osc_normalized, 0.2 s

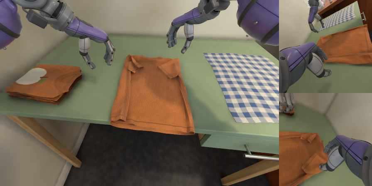R 683 -89 924, 2 2 -100, 70 71 3, 44, tips 15 17 124, 21 76 126, 4 76 125, -13 77 122. L 552 171 919, 0 1 -100, -58 81 0, 36, tips 14 -21 124, 21 -72 125, 4 -72 125, -13 -73 122. Base. Head 6 46. Camera 208 8 1146, 69 7 -72, 10 -100 0

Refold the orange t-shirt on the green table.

[0.033, 0.188, -0.044, 0.011, -0.007, 0.105, 0.08, 0.000, 0.000, 0.000, 0.000, 0.000, 0.000, 0.000, 0.000, 0.000, 0.000, 0.000, 0.000, -0.170, -0.081, -0.046, -0.010, 0.003, -0.180, 0.24, 0.000, 0.000, 0.000, 0.000, 0.000, 0.000, 0.000, 0.000, 0.000, 0.000, 0.000, 0.000, 0.000, 0.000, 0.000, 0.000, 0.000]
